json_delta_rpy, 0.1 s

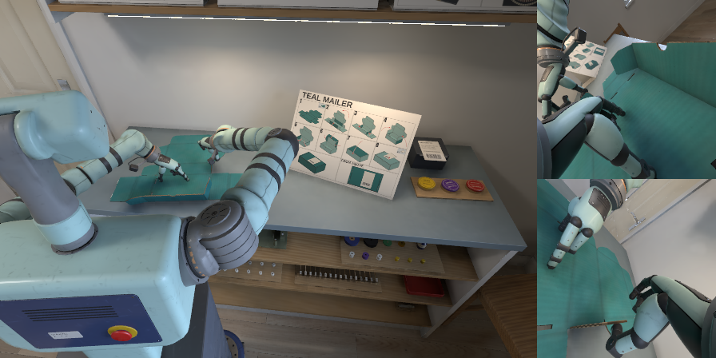R 638 -111 57, 26 5 -96, 67 71 22, 31, tips 14 10 91, 13 70 91, 5 37 62. L 554 20 11, 0 -1 -100, 1 100 -1, 61, tips 13 12 102, 13 -87 104, 5 -37 63. Base. Camera -272 -305 820, 71 -3 -71, -5 -100 -1

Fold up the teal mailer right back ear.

{"right": {"position": {"x": -1.3, "y": 10.3, "z": -2.9}, "rotation": {"roll": -1.6, "pitch": -1.1, "yaw": 2.7}, "grip": 0.39}, "left": {"grip": 0.58}}
